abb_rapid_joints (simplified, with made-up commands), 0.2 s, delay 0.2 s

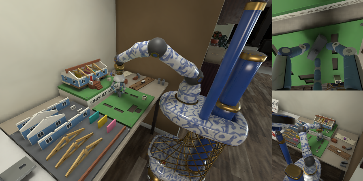R joints -51 55 -56 93 51 61 110, 550 132 46, 0 1 -100, -64 -77 -1, 49, tips 0 -31 146, 28 17 146, -28 16 146. Torso joints 512. Base. Camera 52 821 558, 39 -77 -51, -87 -48 7
MoveAbsJ [-51.1,54.5,-55.8,92.9,50.9,61.0,109.7], v10, fine, tool0;
g_MoveTo 48.6;
Set_thumb [0.0,-31.3,146.5];
Set_index [28.4,16.7,146.0];
Set_middle [-28.3,16.3,146.1];
Set_torso [511.7];
Set_base [0.0,0.0,0.0];

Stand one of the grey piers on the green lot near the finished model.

MoveAbsJ [-50.7,55.2,-55.0,93.4,51.7,59.7,109.1], v20, fine, tool0;
g_MoveTo 42.9;
Set_thumb [0.0,-27.4,145.5];
Set_index [25.0,14.4,145.4];
Set_middle [-24.9,14.2,145.4];
Set_base [-0.1,0.0,0.0];
